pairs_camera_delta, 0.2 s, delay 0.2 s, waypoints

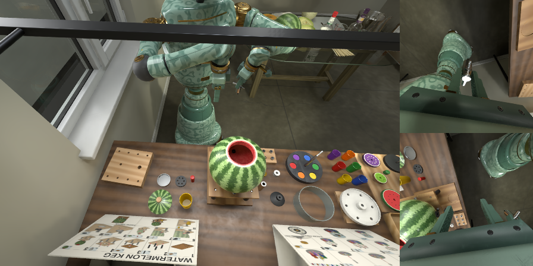R 71 -172 767, -1 57 82, 5 -82 57, 64. L 201 -246 904, -22 42 88, -58 67 -46, 22. Base. Camera 877, 1 -56 -83

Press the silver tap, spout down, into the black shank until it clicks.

R: position x=+2 y=+10 z=-7 rotation rx=+2.4 ry=-12.8 rz=-25.1 grip=+28 | L: position x=-10 y=+52 z=-12 rotation rx=-16.5 ry=+19.5 rz=+2.8 grip=-13 | base forward=+0 left=+0 turn_left=+0.1
